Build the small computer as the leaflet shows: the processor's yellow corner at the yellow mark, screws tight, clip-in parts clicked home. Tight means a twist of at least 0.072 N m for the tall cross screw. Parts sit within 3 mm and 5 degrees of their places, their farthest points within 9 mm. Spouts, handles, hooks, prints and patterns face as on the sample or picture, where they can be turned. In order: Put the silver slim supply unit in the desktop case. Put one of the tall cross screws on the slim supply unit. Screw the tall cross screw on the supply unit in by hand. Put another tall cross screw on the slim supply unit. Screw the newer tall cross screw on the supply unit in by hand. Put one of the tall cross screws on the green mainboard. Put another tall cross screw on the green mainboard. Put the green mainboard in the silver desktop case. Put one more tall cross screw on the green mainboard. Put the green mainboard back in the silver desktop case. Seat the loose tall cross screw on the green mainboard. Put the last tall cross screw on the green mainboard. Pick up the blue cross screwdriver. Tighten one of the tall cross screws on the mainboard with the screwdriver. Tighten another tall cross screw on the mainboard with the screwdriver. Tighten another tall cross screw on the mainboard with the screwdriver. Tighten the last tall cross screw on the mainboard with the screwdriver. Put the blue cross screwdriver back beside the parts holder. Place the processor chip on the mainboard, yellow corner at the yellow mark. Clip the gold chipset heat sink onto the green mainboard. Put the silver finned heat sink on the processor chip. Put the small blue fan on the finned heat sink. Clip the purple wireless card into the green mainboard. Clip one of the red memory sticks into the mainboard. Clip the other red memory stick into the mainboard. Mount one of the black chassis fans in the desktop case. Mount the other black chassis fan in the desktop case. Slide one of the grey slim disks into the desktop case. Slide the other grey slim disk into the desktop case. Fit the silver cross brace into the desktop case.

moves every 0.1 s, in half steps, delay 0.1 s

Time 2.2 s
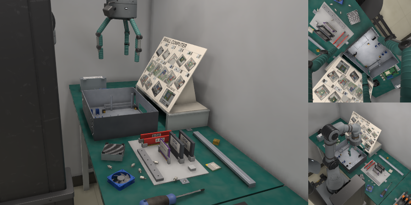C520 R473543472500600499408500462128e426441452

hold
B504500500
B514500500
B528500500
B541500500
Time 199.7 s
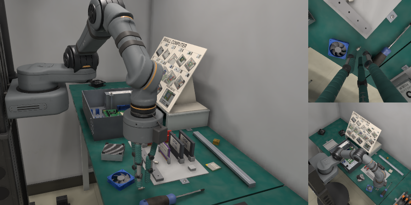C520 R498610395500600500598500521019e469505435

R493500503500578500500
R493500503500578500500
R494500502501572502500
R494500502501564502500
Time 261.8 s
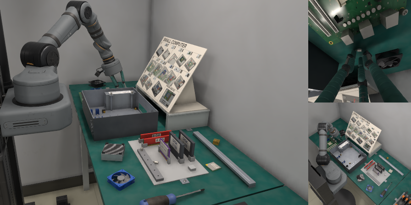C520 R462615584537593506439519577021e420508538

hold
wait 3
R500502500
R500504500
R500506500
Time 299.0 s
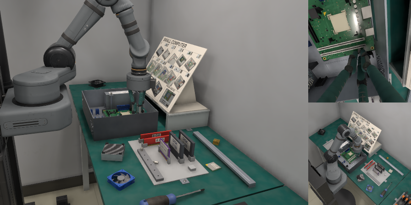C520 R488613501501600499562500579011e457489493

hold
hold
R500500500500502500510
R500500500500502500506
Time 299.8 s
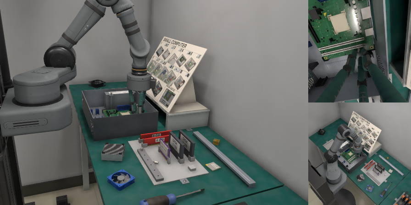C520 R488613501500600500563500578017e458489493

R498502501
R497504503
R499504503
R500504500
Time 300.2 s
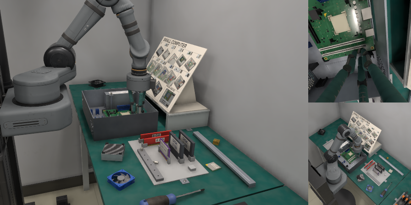C520 R487613502500600500563500578017e458489493

R500504500
R500504500
hold
R500502500
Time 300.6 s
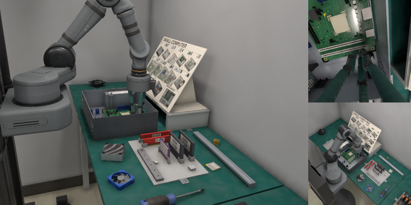C520 R487614502500600500563500578017e458490494

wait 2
R500500500500500500492
hold
R501500497
hold
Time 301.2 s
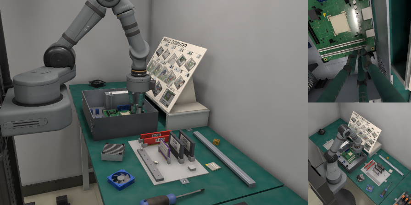C520 R487614502500600500563500578014e458490494

hold
hold
hold
hold
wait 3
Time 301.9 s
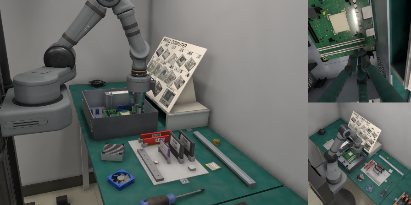C520 R488614501501600500562500578011e459490493

hold
R500498500
R499496498
hold
R501494497
hold
R501494497
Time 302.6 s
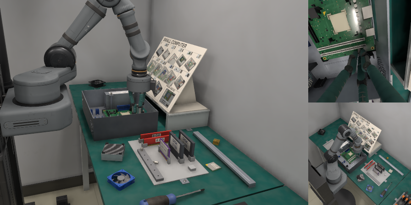C520 R488614501500600500562500579011e459490493

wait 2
R499496498
R499496498500500500500
R497498497
R495498498
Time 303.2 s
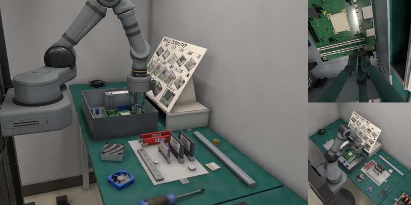C520 R488614501500600500561500579011e459490493

R492500497
R490498496
R487498494
R484498493
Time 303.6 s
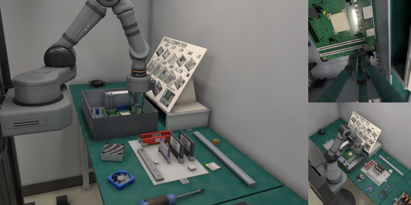C520 R488614501501600500561499579011e458490493

R482498492
R479498491
R478498489
R476498488
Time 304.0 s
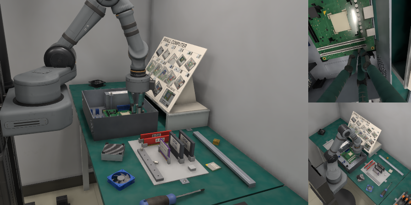C520 R487614501502600501561498579011e458489493

R476498488
hold
hold
hold
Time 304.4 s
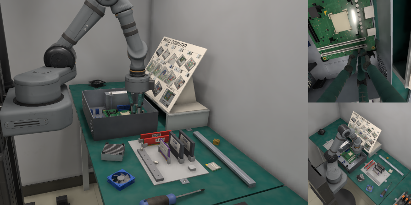C520 R487614501503600501561498579012e457489493

R484498491498500505500
R487500494
R492500497499500503500
R497500499
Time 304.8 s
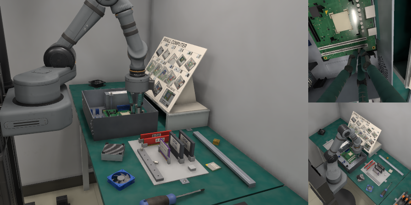C520 R486614500502600501561499579010e457489493

R506500504499500498500
R509500507501500497507
hold
hold
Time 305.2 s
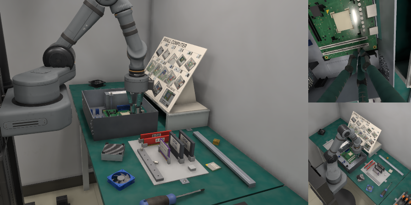C520 R486614500502600501561498579011e457489493

R510502509
hold
hold
hold
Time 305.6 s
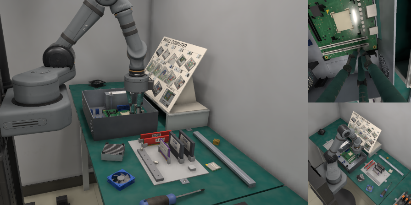C520 R486614500502600500561499579016e457489493

hold
R507502506
R503502503
R501502502500500500500
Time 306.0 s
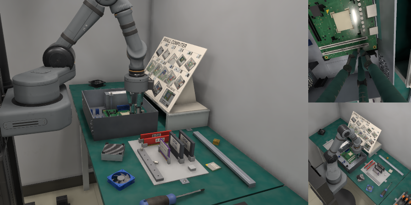C520 R486614500502600501561498579016e457489493

R496500500
R493500499
R492500497
R495500498
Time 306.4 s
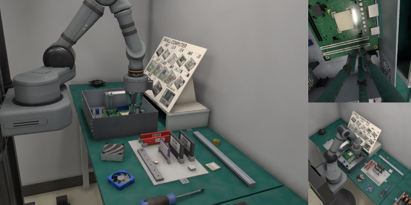C520 R485614500502600500561499579017e457489492

R496500500
R494500500
R493500499
R495500498
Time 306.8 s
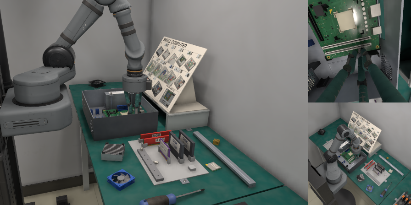C520 R484614500502600501561498579017e456488492

R496500500
hold
hold
hold
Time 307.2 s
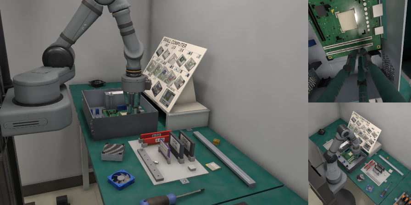C520 R483614500502600501561498579017e455488492

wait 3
R499502503
R500502504
hold
R501500502
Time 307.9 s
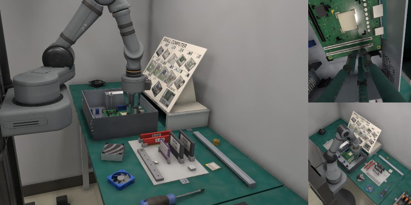C520 R483614500502600501561498579017e456488493

hold
R500500500500500500493
hold
hold
hold
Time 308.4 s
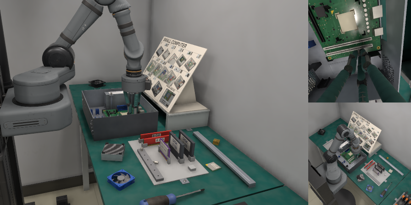C520 R483614500502600500561498579012e456488493

hold
R500500500500500500497
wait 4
R500498500
R501494497
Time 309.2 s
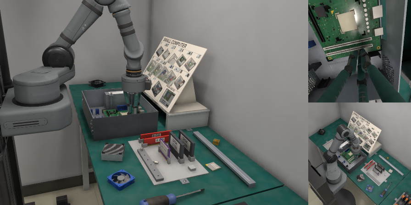C520 R483614500502600500561498579011e456488493

R501492497
R501492497
hold
R500498500
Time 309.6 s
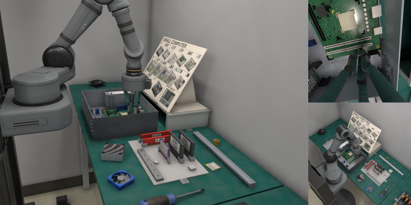C520 R483613500502600500561498579011e455488492

hold
hold
R492496490
R485494480
R482496473
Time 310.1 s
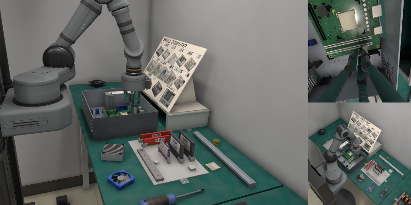C520 R483612499502600500561499579011e454487492

R481500469501500502500
R482504466499500503500
R483506464499500503500e491504482
R481506464499500503500e484508483
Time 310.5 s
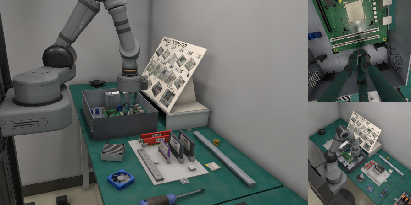C520 R479612493501600501561499579011e453485488

R482506466e489506483
R488510475498500501500e497506488
R494514485e509510494
R495510493e506508498
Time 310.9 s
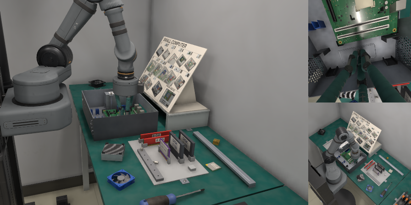C520 R476614486500600501561499579011e451487484

R499504498e498502501
hold
hold
R500508500
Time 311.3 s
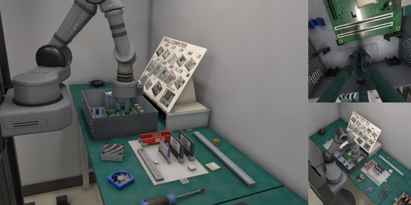C520 R475615485500600500561500579011e451488484

R500514500
R500512500
hold
hold
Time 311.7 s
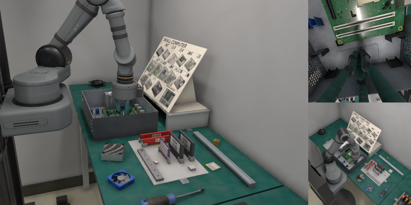C520 R475617485500600500561500579011e453489484

R502500499500500500508
hold
R500498500
R500496500
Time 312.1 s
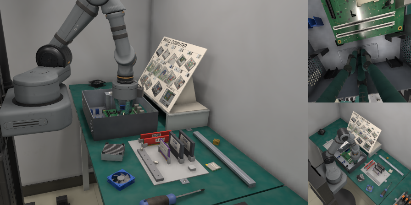C520 R475617485500600500561500579018e453489484

R500484500
R500472500
R500466500
R500468500
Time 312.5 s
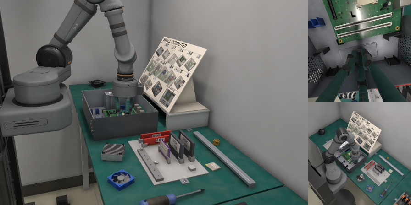C520 R475614485500600500561500579019e450487484

R500480500
hold
R500500500
hold
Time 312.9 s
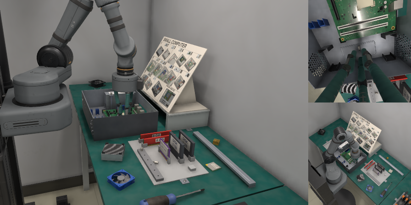C520 R475609485500600500561500579019e446484484

R501498502501502502500
R499486507501508502500
R498476516500516500511
R494476539500530500500
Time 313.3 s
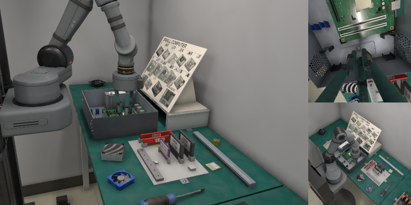C520 R475607486499600500564500577019e446484484

R489482565498542501500
R486490590498554501500
R483498608500564500500
R481502618502570499500
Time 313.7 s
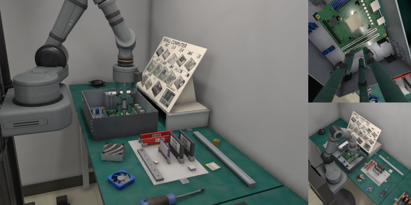C520 R473604501499600499586501551030e440483490

R479502619502570499500
R481502609502566499500
R483502593503556501500
R489500569503542501500
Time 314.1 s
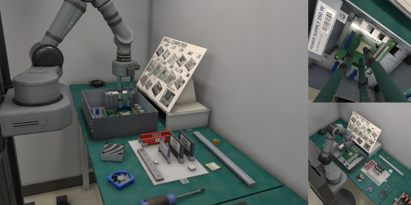C520 R468604525500600499600500505030e436486502

R493500546502528499500
R496500523502514499500
hold
hold
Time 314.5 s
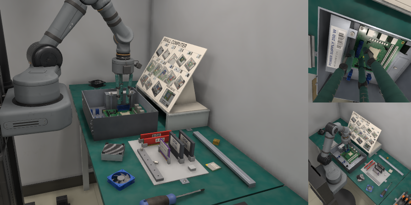C520 R467604533500600499599500487030e435489508

hold
hold
R499514498
R501528497
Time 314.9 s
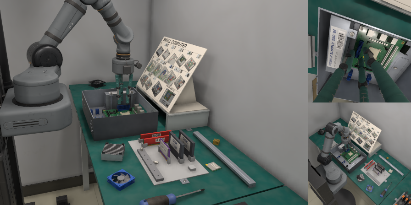C520 R467604533500600500599500487030e435489508

R501538497
R499536498499502498500
R499528498
R500518500
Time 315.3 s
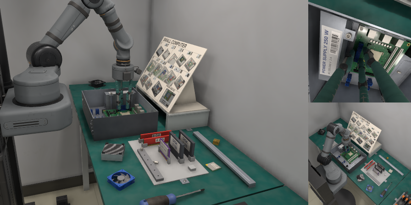C520 R467612532500600499599500487030e438492510

R500510500
hold
hold
R500498500500500500470
hold
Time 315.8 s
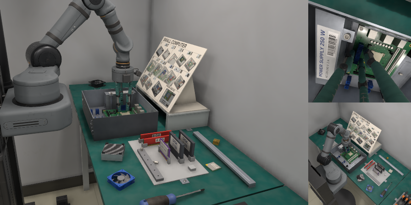C520 R467614532500600500599500486030e439493511

R500500500
hold
hold
hold
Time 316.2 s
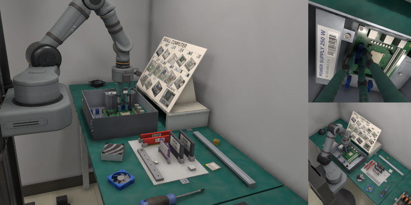C520 R467614532500600500599500486022e439493511

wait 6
R500500500
R500498500
R500496500
R500492500
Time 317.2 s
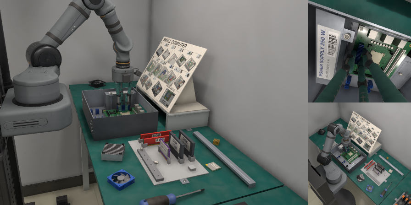C520 R467614532500600500599500487022e439493511

R500492500
R500492500
R500492500
hold
